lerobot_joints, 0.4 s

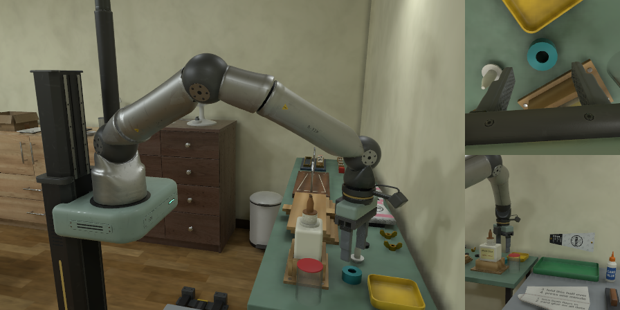R joints 28 59 40 76 -40 60 -132, 669 -58 77, 0 0 -100, -50 -87 0, 66. Torso joints 514. Camera 577 -810 466, -24 94 -23, 97 25 0
{"j1.pos": 28.0, "j2.pos": 58.7, "j3.pos": 40.3, "j4.pos": 75.7, "j5.pos": -39.8, "j6.pos": 59.6, "j7.pos": -131.5, "grip.pos": 60, "t1.pos": 513.9}

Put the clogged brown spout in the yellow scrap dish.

{"j1.pos": 31.7, "j2.pos": 48.5, "j3.pos": 43.2, "j4.pos": 83.4, "j5.pos": -35.6, "j6.pos": 62.0, "j7.pos": -129.5, "grip.pos": 36, "t1.pos": 513.9}
